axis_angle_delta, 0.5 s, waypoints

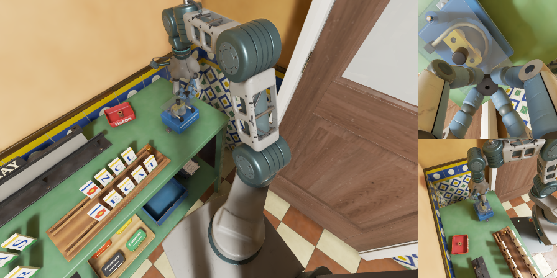R 556 -114 118, 0 0 -100, 43 -90 0, 19, tips 0 -19 156, 19 0 157, 0 19 157, -19 0 157. Base. Camera 2 124 637, 50 -31 -81, -52 -85 0

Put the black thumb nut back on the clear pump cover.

position: 0.0 0.0 -0.1; rotation: 0.00 0.00 -1.00 63.9; gripper: 0.5; thumb: 0.0 1.7 -0.9; index: -2.8 0.0 -1.7; middle: 0.0 -2.9 -1.8; ring: 2.7 0.0 -1.7
base: 0.0 0.0 0.0
